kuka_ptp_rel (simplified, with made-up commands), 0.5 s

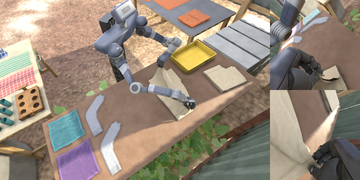R joints 24 73 -59 39 71 -57 -68, 745 -231 879, 36 -26 -89, 47 88 -6, 1, tips 17 44 122, 21 61 125, 4 59 125, -13 55 122, -28 57 109. L joints 22 60 -49 93 98 -101 -49, 379 10 983, -8 -15 -99, 44 88 -17, 0, tips 14 -51 120, 27 -56 125, 4 -60 126, -12 -54 122, -28 -54 109. Torso joints 521. Base. Camera 697 -827 1959, -33 43 -84, 86 50 -9

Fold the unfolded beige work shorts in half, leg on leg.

R: PTP_REL {A1 -2.80, A2 0.59, A3 -1.68, A4 -2.36, A5 -2.24, A6 1.15, A7 1.11}
R: GRIP(0.0)
L: PTP_REL {A1 7.65, A2 -3.17, A3 -3.86, A4 -4.59, A5 1.86, A6 -0.46, A7 -10.95}
